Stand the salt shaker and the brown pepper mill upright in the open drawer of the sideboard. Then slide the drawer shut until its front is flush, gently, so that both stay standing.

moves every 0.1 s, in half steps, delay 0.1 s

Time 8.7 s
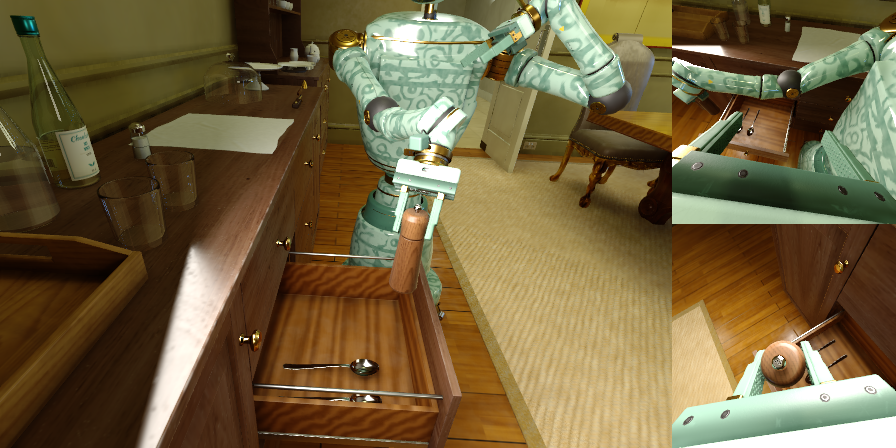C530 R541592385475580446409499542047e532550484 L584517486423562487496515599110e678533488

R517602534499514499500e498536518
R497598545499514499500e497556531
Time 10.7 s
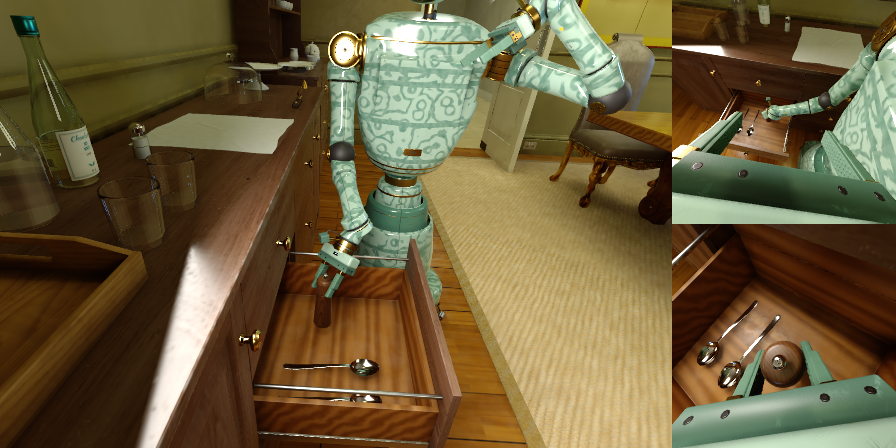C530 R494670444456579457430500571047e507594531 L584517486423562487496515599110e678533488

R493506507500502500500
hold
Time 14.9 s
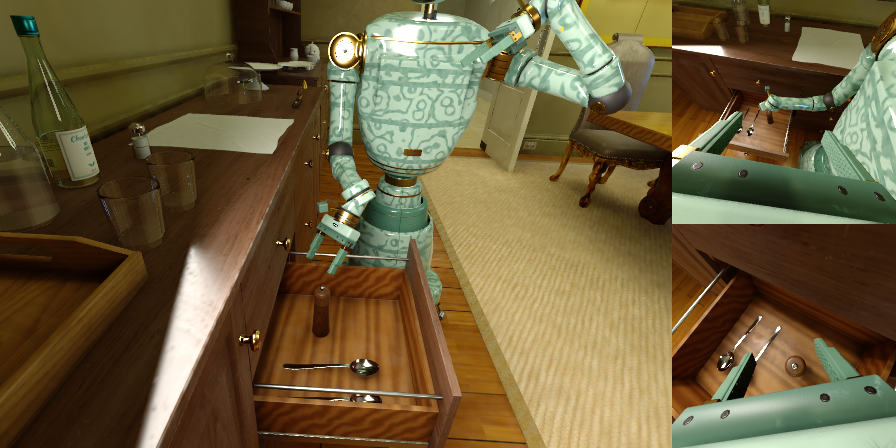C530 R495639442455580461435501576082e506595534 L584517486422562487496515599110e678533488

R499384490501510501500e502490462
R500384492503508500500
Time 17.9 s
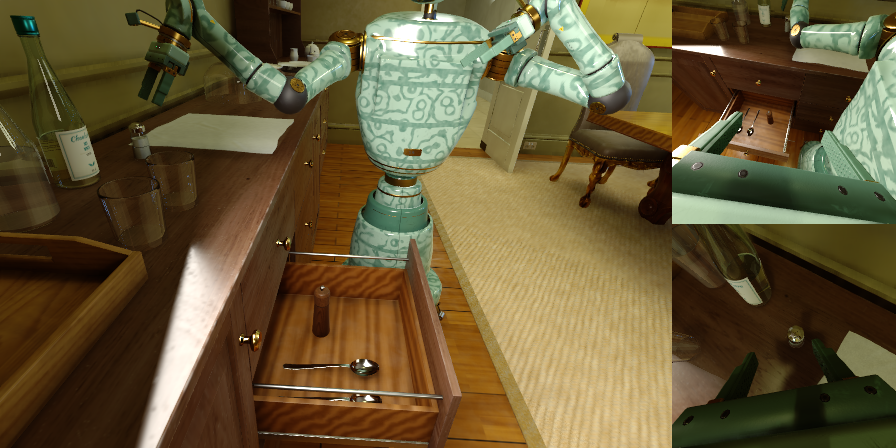C530 R389545460464585461428501569076e467540487 L584517486423562487496515599110e678533488

hold
hold
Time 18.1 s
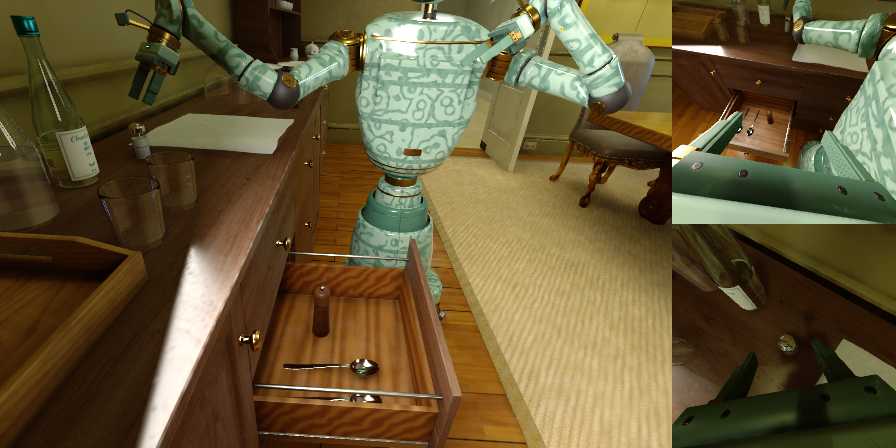C530 R386545461464584460427501569076e465539488 L584517486423562487496515599110e678533488

hold
hold
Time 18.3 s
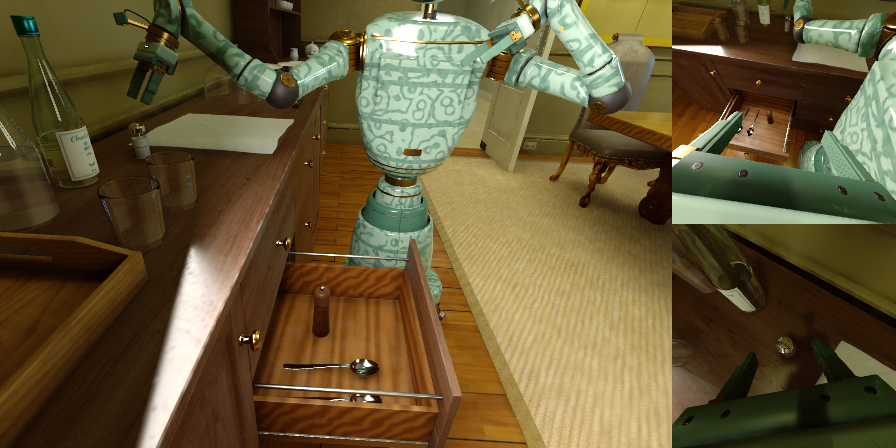C530 R386545461463584460427501569076e466539488 L584517486423562487496515599110e678533488

R496522496501500501500
R492546491
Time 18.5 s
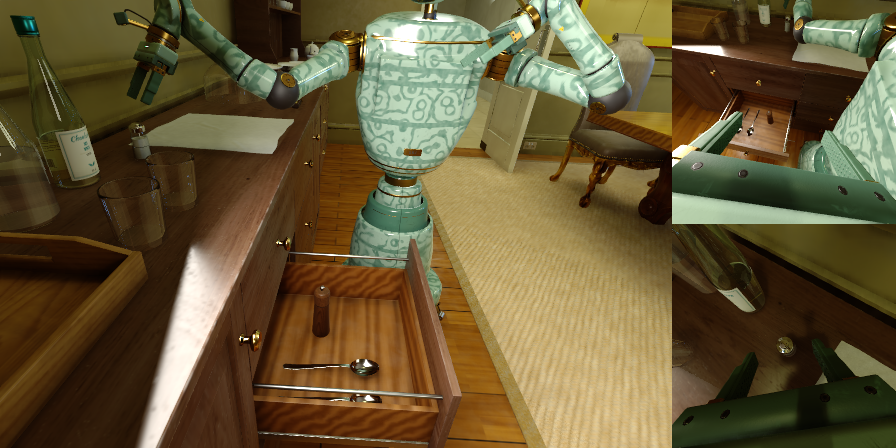C530 R385546460463584461428500569076e466540488 L584517486423562487496515599110e678533488

R486568486
R485576484
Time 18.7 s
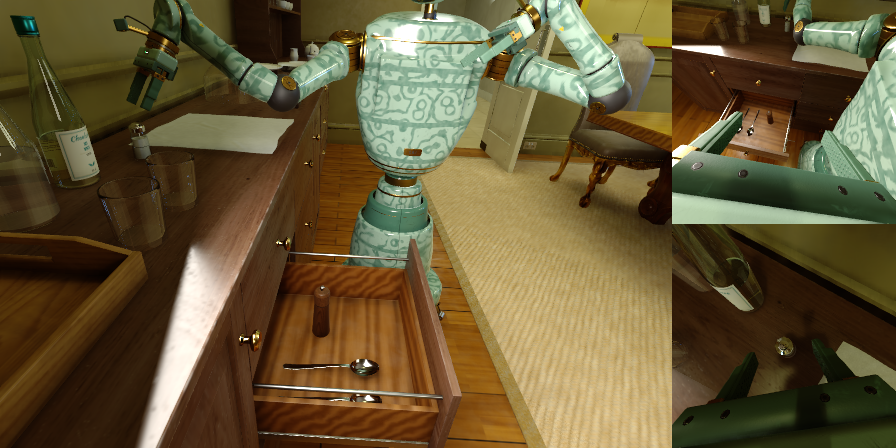C530 R385551459463584461428500569076e466543489 L584517486423562487496515599110e678533488

R485574484501500501500
R486562486
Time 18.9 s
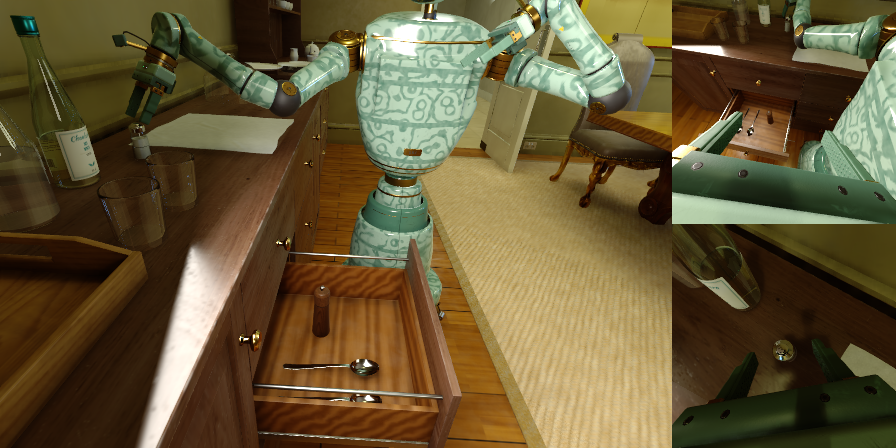C530 R383559458463584461428500569076e467546489 L584517486423562487496515599110e678533488

R489548489
R490536490
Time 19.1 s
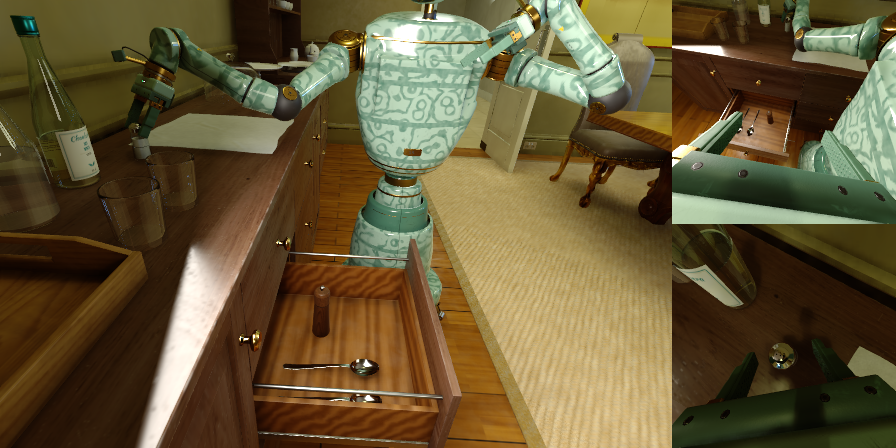C530 R381567456463584461428500569076e467548490 L584517486423562487496515599110e678533488

R493520496
R497506500
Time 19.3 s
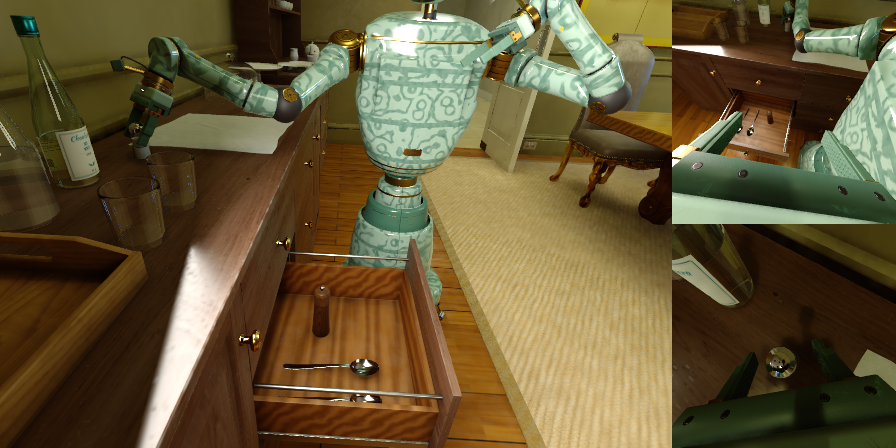C530 R381569455463584461428500569076e467549490 L584517486423562487496515599110e678533488

hold
R501498501500500500460
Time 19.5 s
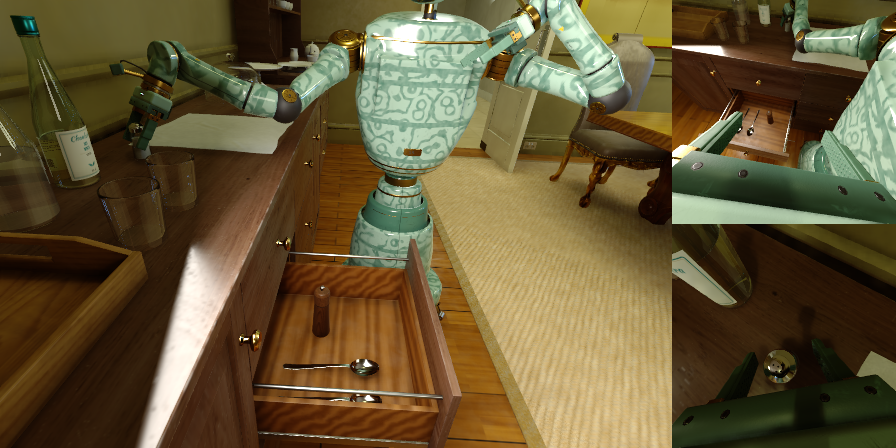C530 R380569455463584461428499569076e467549491 L584517486423562487496515599110e678533488

R501498501500500500460
R500498500500500500460
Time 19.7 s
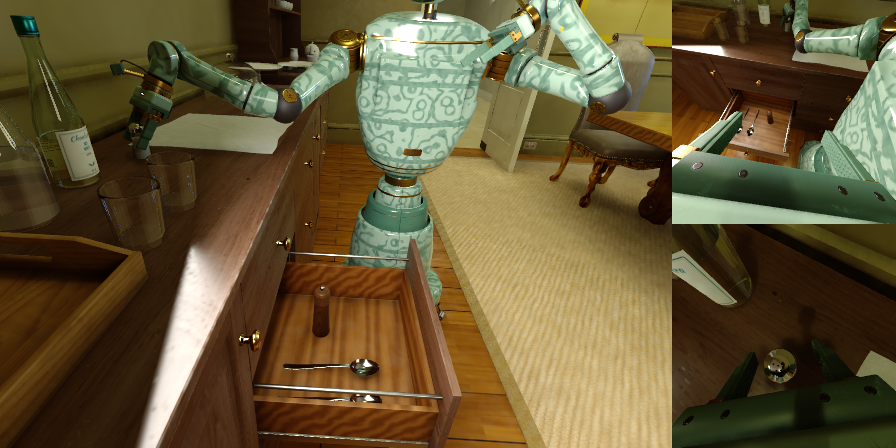C530 R381569455463584461428499569056e467549490 L584517486423562487496515599110e678533488

R500498500500500500460
hold
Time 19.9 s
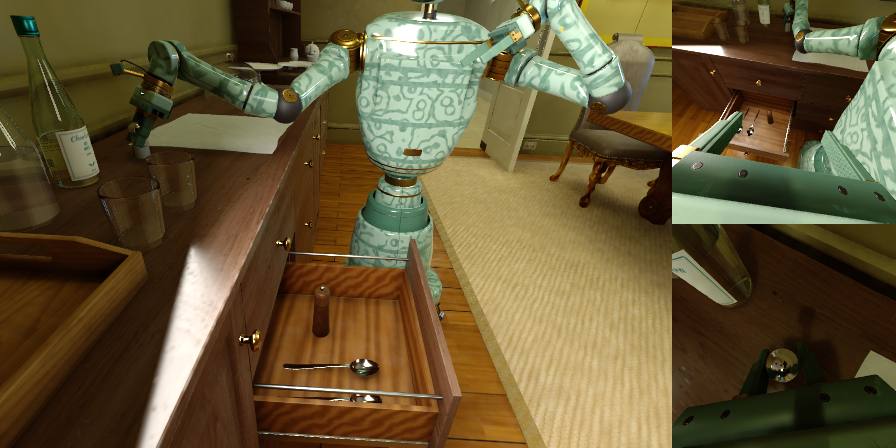C530 R381569455463584461428499569037e467549490 L584517486423562487496515599110e678533488

hold
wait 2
R501498504
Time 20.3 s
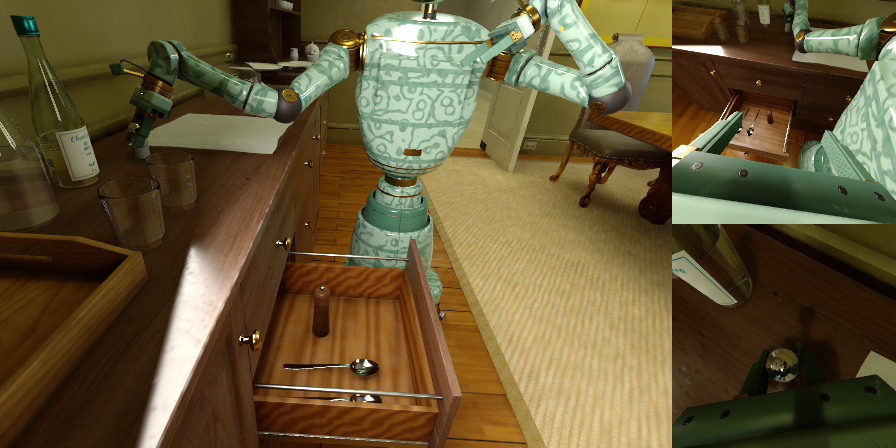C530 R381569455463584461428500569037e467549490 L584517486423562487496515599110e678533488

hold
R501498501
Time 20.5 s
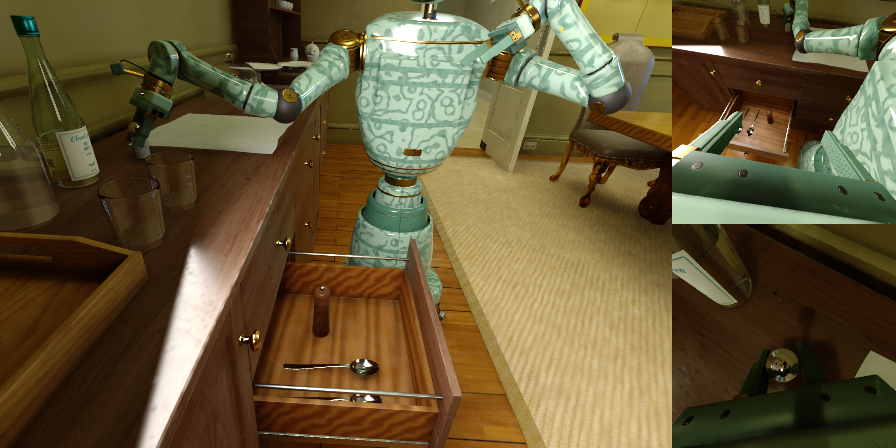C530 R381569455463584461428500569037e467549490 L584517486423562487496515599110e678533488

hold
hold
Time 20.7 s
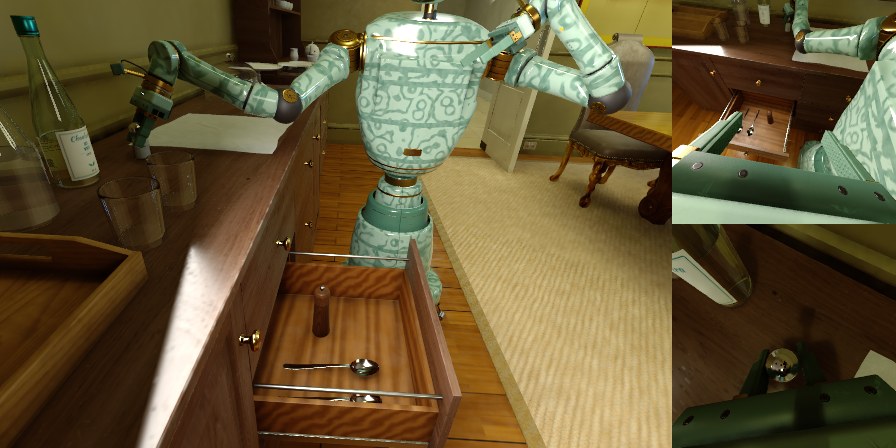C530 R381569455463584461428500569037e467549490 L584517486423562487496515599110e678533488

R504474499
R511452494
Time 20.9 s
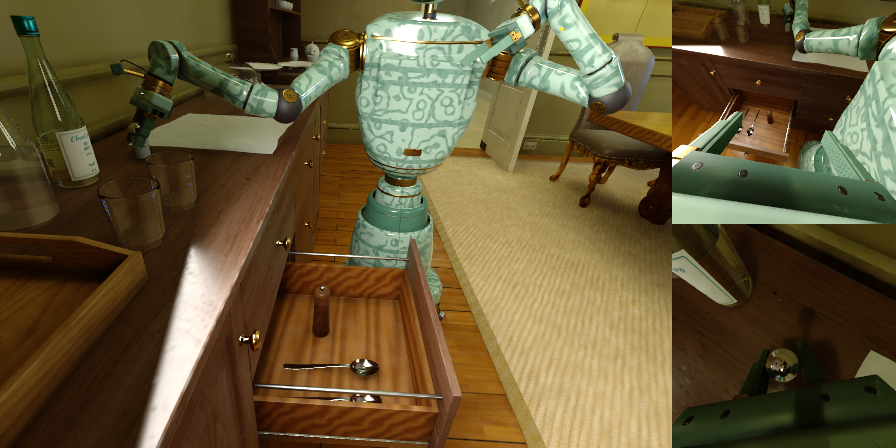C530 R381568455463584461428500569037e467548490 L584517486423562487496515599110e678533488

R538440482499502499500
R567444468499504499500
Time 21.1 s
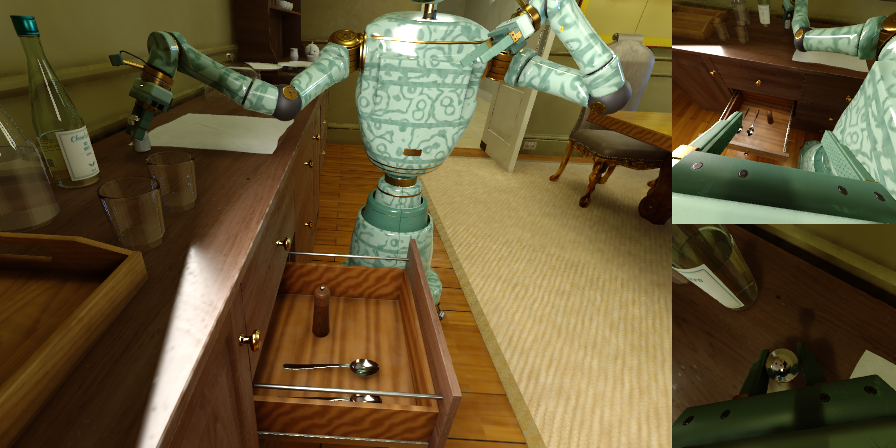C530 R384562453463584461428500569037e469546488 L584517486423562487496515599110e678533488

R590450457500506500500
R595458455500506500500
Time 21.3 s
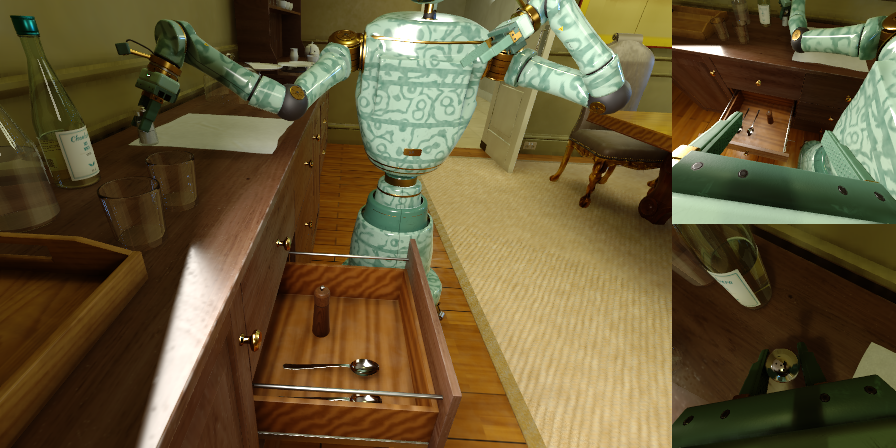C530 R393556449462584462429500571037e475546485 L584517486423562487496515599110e678533488

R597460453
R597460453500504497500
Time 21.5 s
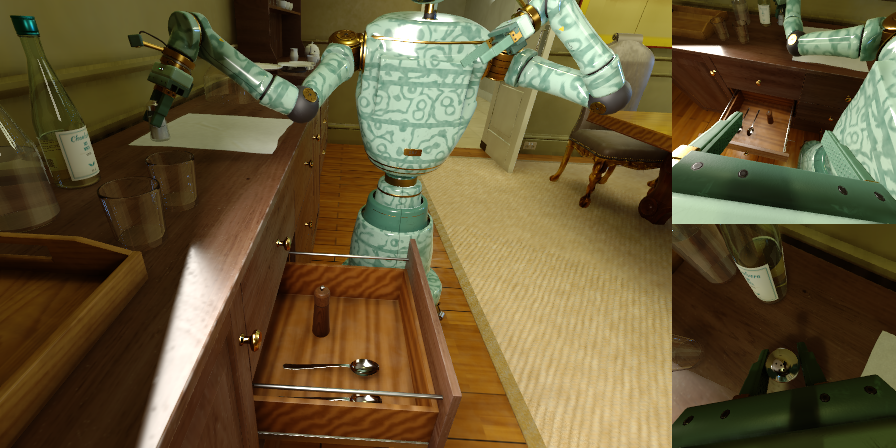C530 R405551443461584463431500572037e482546482 L584517486423562487496515599110e678533488

R600464453500506497500
R601470455500506500500e568500484
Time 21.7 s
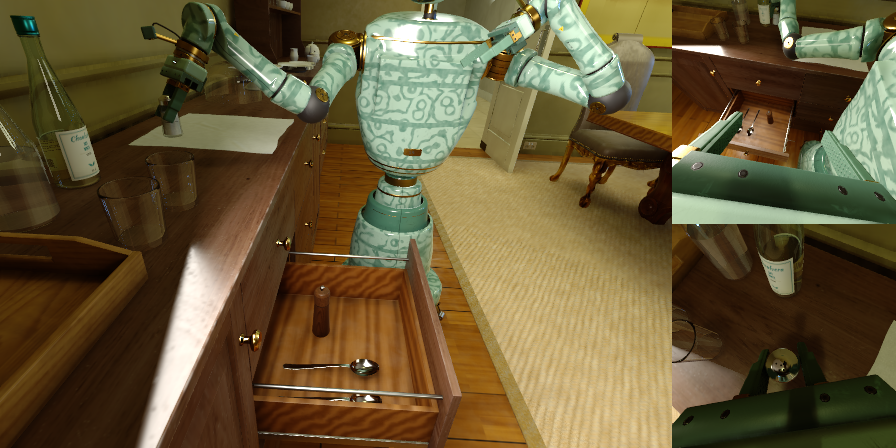C530 R415548438460584464433500574037e490545479 L584517486423562487496515599110e678533488

R605478456500506500500e569506488
R608484456500506500500
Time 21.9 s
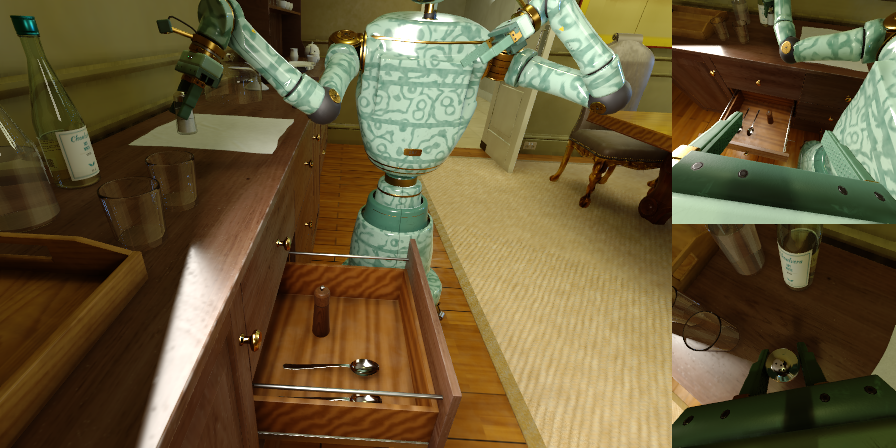C530 R426546434459584464434500575037e497546478 L584517486423562487496515599110e678533488

R607494458
R607502460501504499500
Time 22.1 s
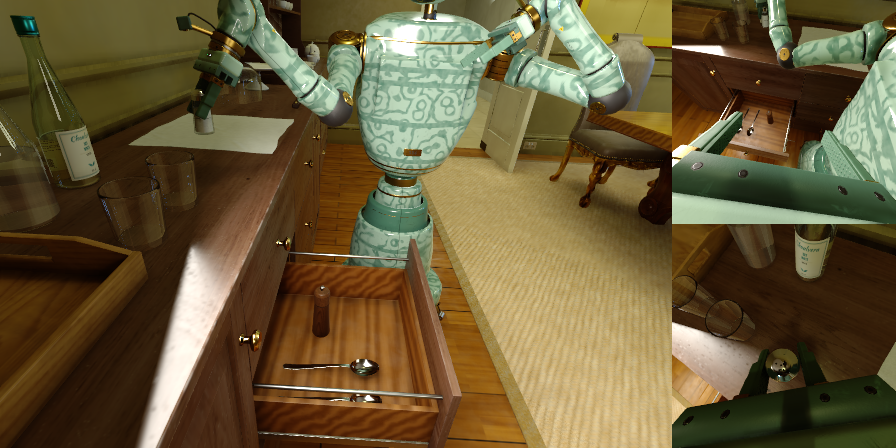C530 R435545431458584465435500576037e504547478 L584517485423562487496515599110e678533488

R607510466500506497500
R607516466499506499500
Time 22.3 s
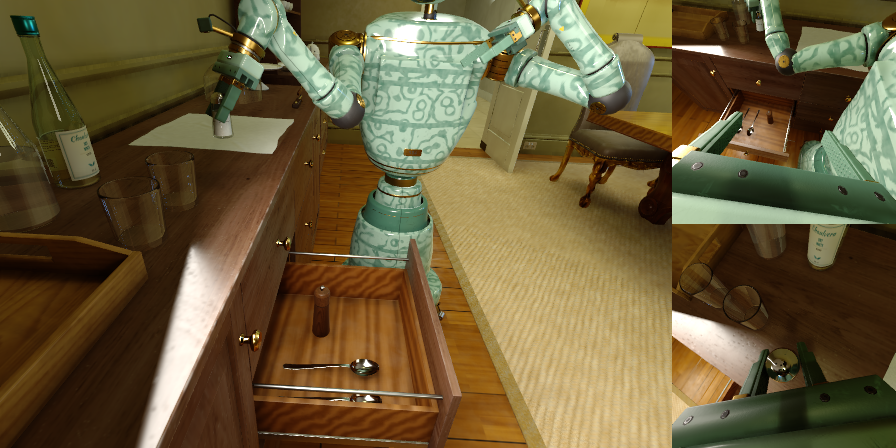C530 R446546427458584466437500577037e512548478 L584517486423562487496515599110e678533488

R605526468500504500500e551532520
R607532469500504500500e535540525
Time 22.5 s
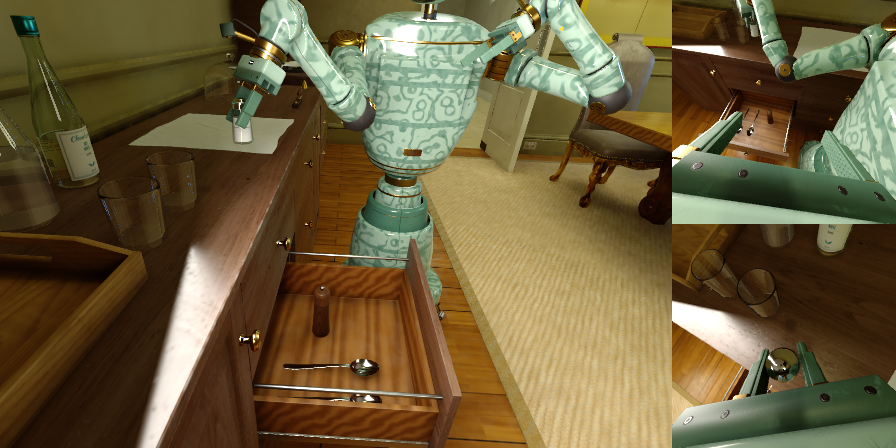C530 R460550423457584467438500579037e518551480 L584517486423562487496515599110e678533488

R605536470e524542524
R604538472499502499500e519536523
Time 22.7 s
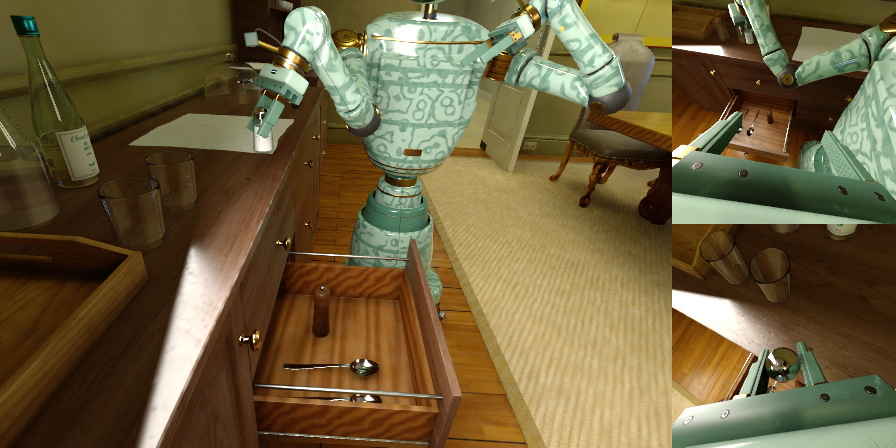C530 R468552420457584467439500579037e521556483 L584517486423562487496515599110e678533488

R604540472499504499500e512532521
R604540472e508524517
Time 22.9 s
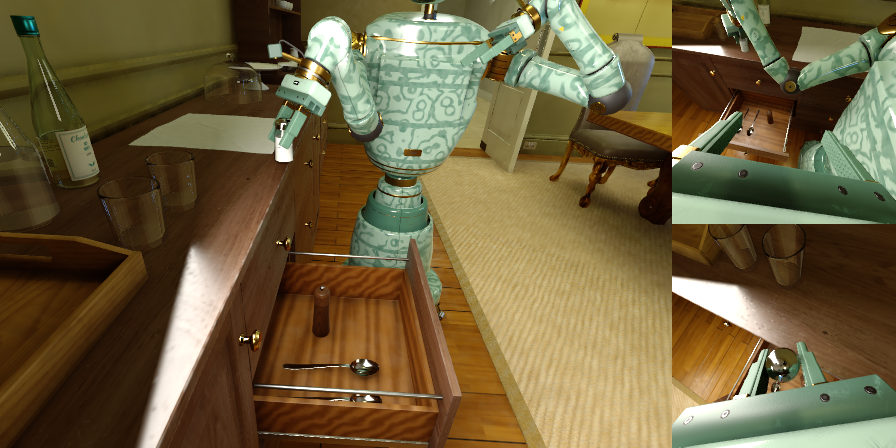C530 R479556418456584468441500580037e522559485 L584517485423562487496515599110e678533488

R604540472501504499500e514516514
R602540473e520506509
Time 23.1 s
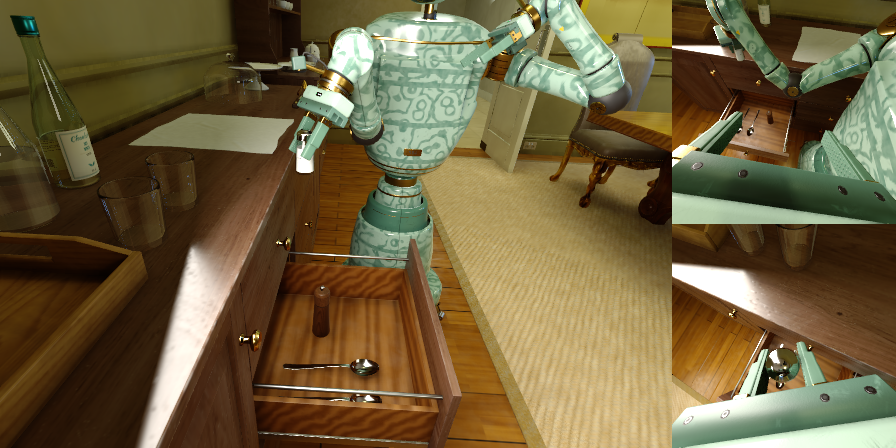C530 R490561415456584469442500581037e524561487 L584517486423562487496515599110e678533488

R602544473499504499500e508506506
R599550476499504499500e506504506
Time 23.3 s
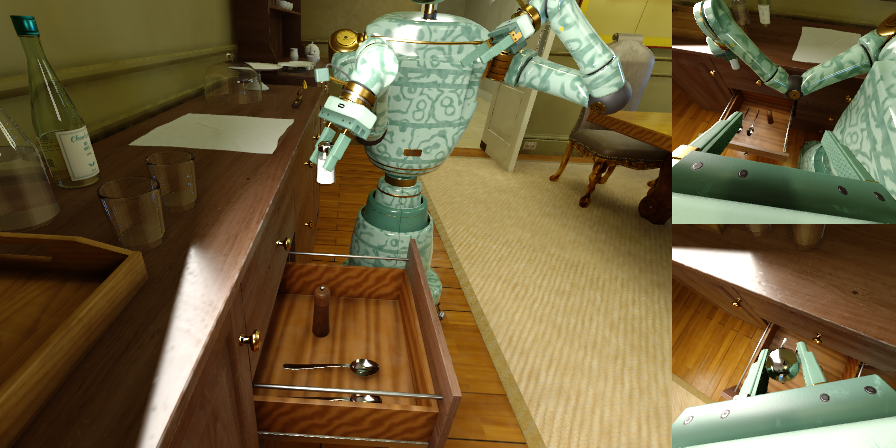C530 R500565412455584470443500582037e525561488 L584517486423562487496515599110e678533488

R596556479499504499500e503502503
R594562481499504499500e506500500
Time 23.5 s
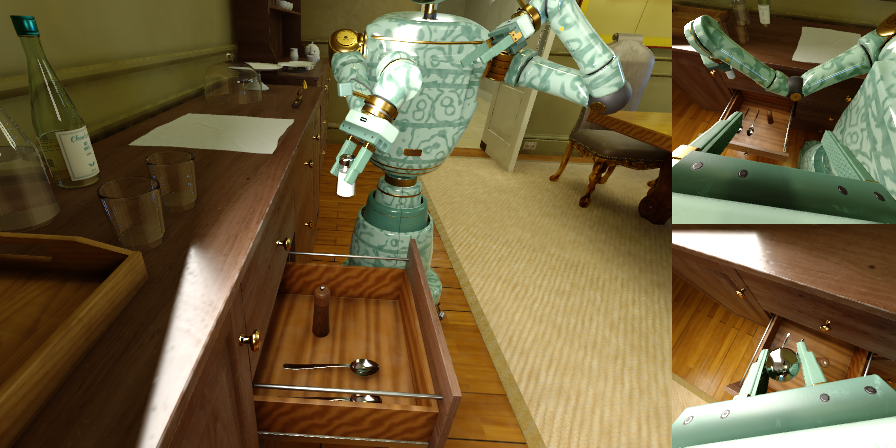C530 R511571410454584470445500583037e526561488 L584517486423562487496515599110e678533488

R585572487e504502501
R578580491500504497500e500500500
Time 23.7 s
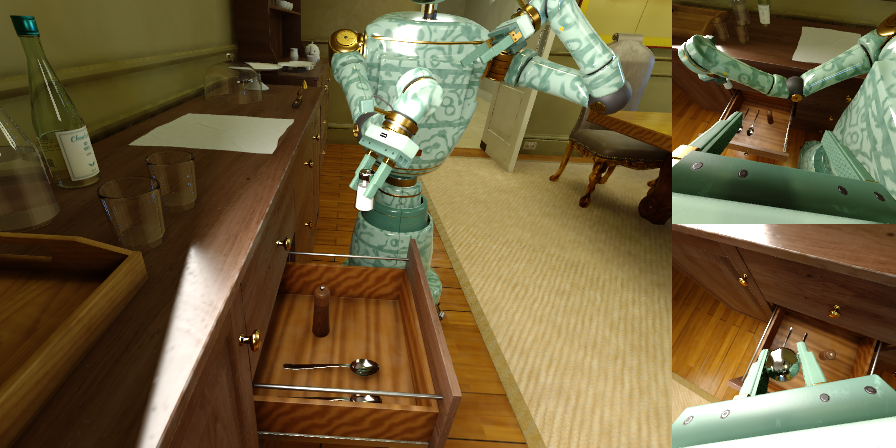C530 R520579408454584471446499584037e526561488 L584517485423562487496515599110e678533488

R565590498500504497500e501504504
R551598506500504497500e506510509
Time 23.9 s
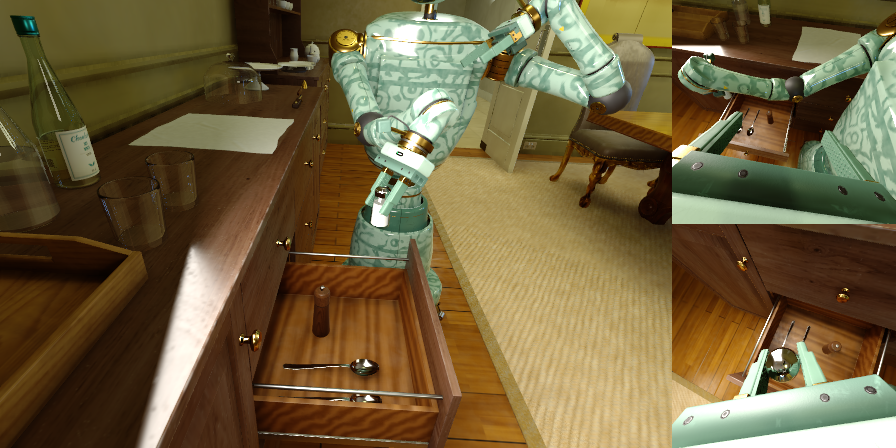C530 R528591408453584473449499586037e527561488 L584517486423562487496515599110e678533488

R535604513499504499500e504520516
R518608521499504499500e504528521
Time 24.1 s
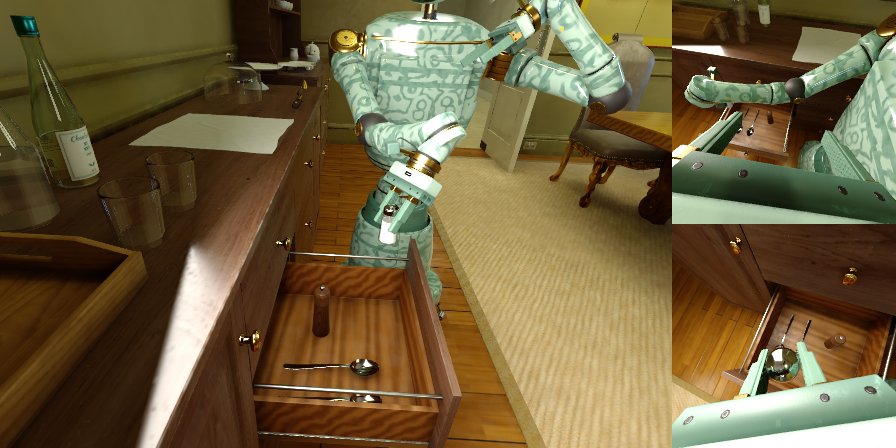C530 R531599409453584473450499587037e527563490 L584517486423562487496515599110e678533488

R501610527500504497500e501538530
R488608531500504497500e498542533
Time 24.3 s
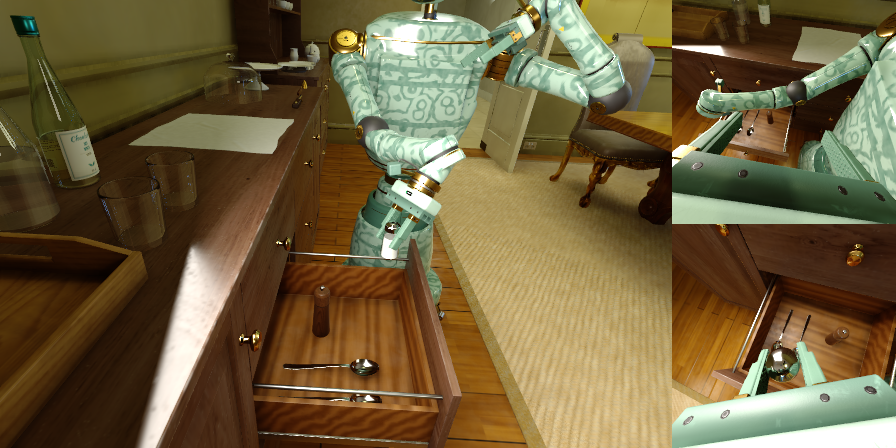C530 R531613413453584474452500588037e528566493 L584517486423562487496515599110e678533488

R477608536500504500500e490546535
R467602538500504500500e484544538
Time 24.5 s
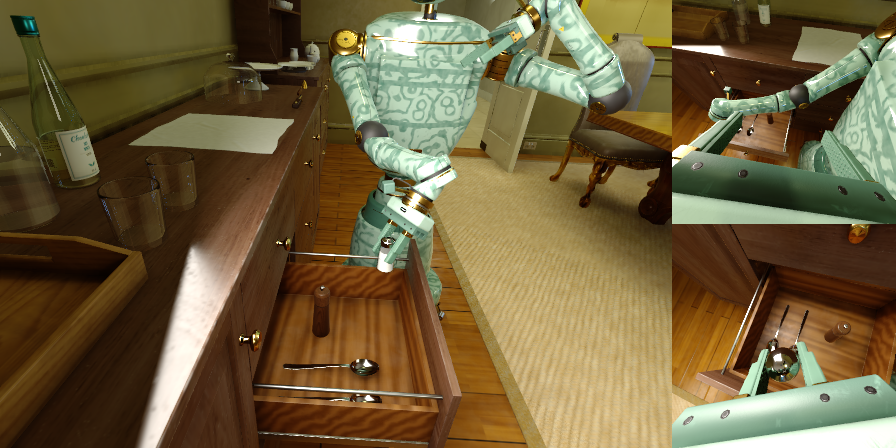C530 R529622416452584475453500588037e527571496 L584517485423562487496515599110e678533488

R460598542500504500500e480542539
R454594542e475538538
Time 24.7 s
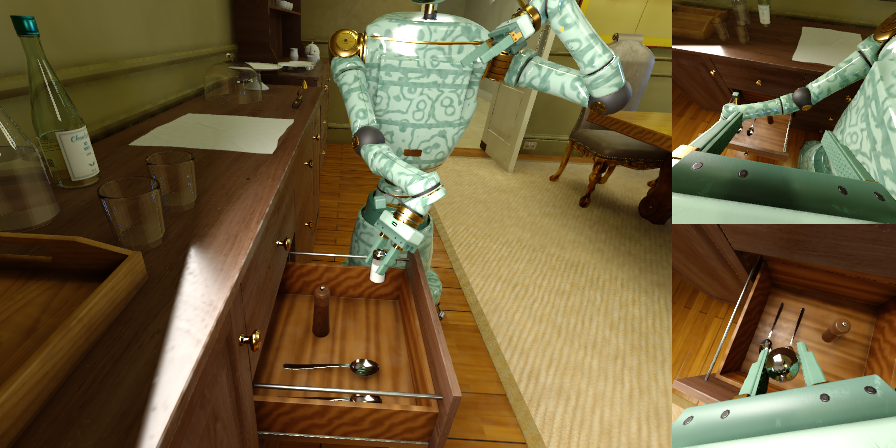C530 R524635421452584476455500589037e525575500 L584517486423562487496515599110e678533488

R453592540500502500500
R454584539
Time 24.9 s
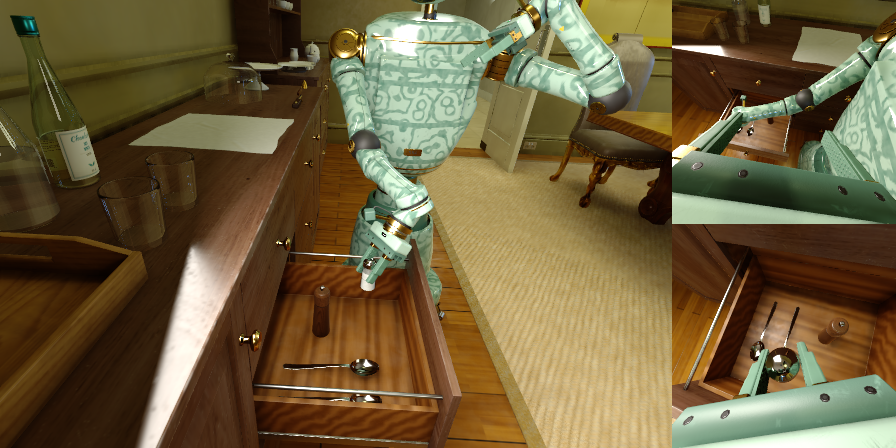C530 R520642424452584476455499589037e523579503 L584517486423562487496515599110e678533488

R466564531499502499500
R476544521
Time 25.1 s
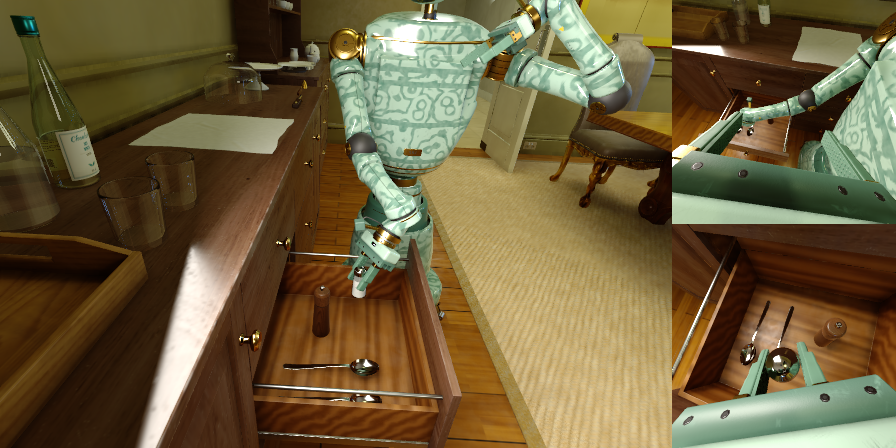C530 R516650428452584476456500590037e521581506 L584517486423562487496515599110e678533488

R489520511500502500500
hold
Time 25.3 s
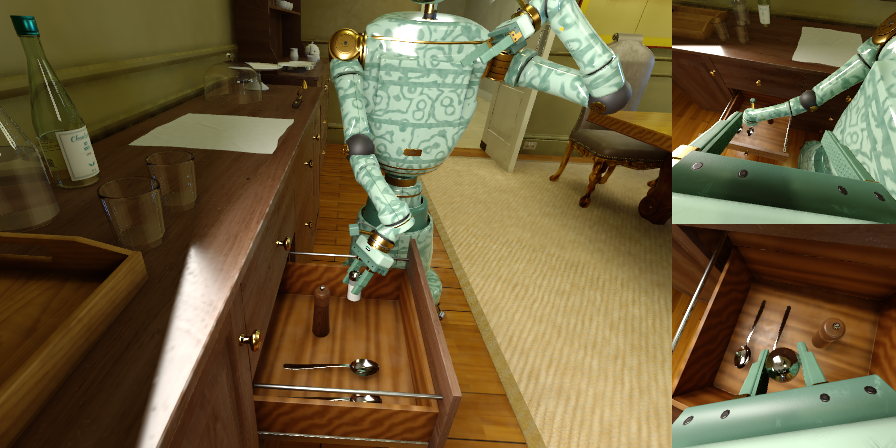C530 R515652429452584476456500590037e520582507 L584517486423562487496515599110e678533488

hold
R500498500
R500500500
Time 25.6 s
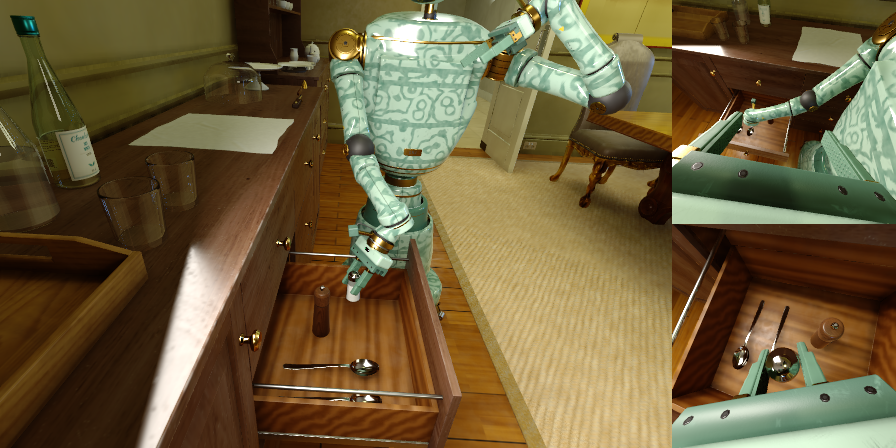C530 R515652429451584477456500590037e520582507 L584517486423562487496515599110e678533488

R500506500e497510500 L500508500e506502500
R501518501e496526501 L500520500e511510500
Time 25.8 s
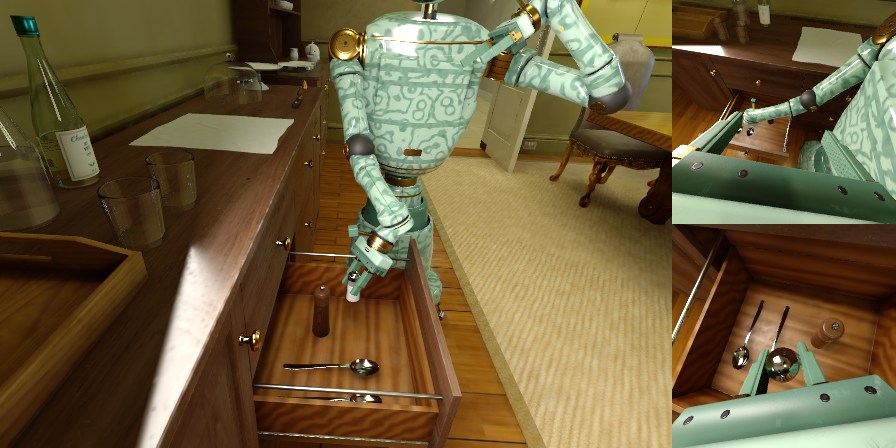C530 R515653429452584477456500590037e520582507 L584517485423562487496515599110e678533488

R500534503e494544503 L500532497e513520496
R499546501e497552503 L500542497e511530494
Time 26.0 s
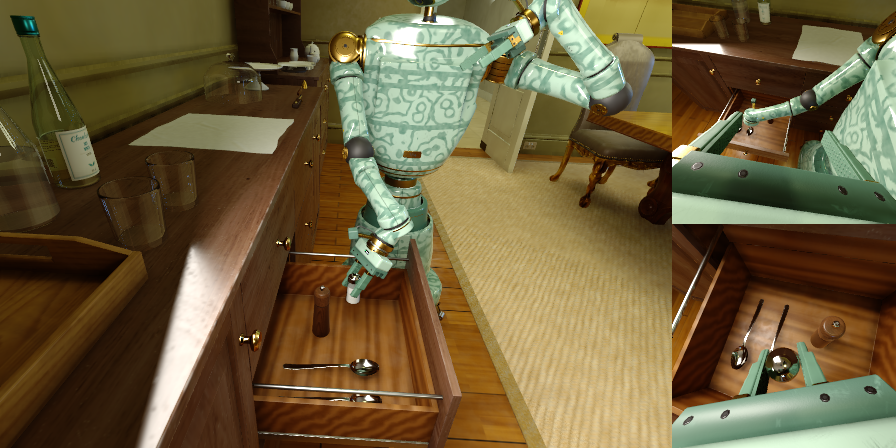C530 R515656429452584477456500590037e520586507 L584521485423562487496515599110e680535488

R499556501e499554499 L500554500503500500500e513540496
R501552501500500500500e499554499 L500552500e513538493
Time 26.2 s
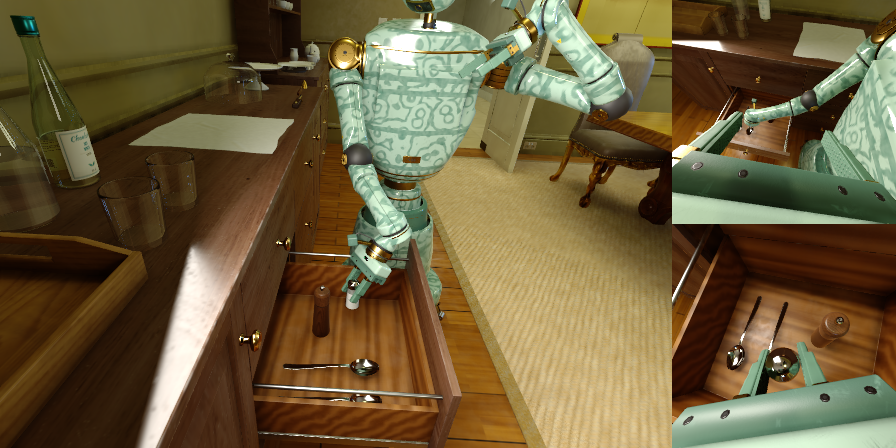C530 R515663429452584477456500590037e520592507 L584527485423562488496514599110e681539488

R501544501e497554500 L500544497e513528493
R499540501e497554503 L500544494501500499500e511530492
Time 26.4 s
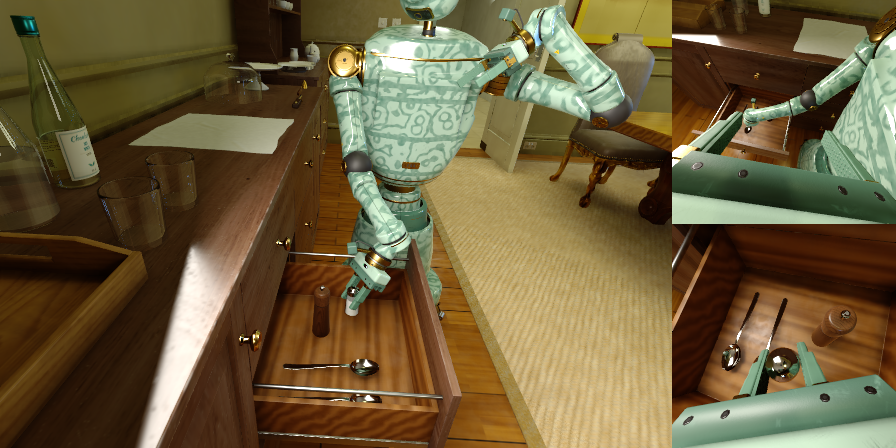C530 R515668429452584477456499590037e519598507 L584531484423562488496514599110e682543487

R499538501500500500500e497554503 L499546490503502500500e506538489
R500540500e497554503 L499550484506502500500e503548486
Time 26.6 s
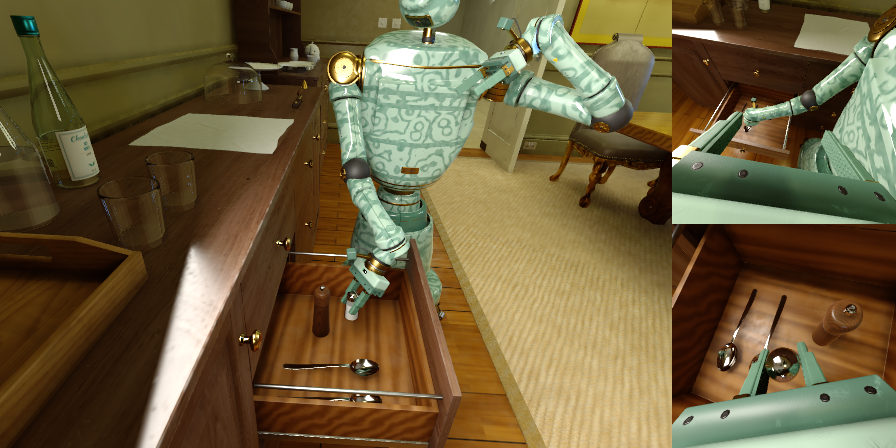C530 R515673429452585477456499590037e519603507 L584538483423562489497513599110e683547486

R500542500e496554501 L500554483506500500500e500554486
R499542501e496554501 L500556483506500500500e499556484
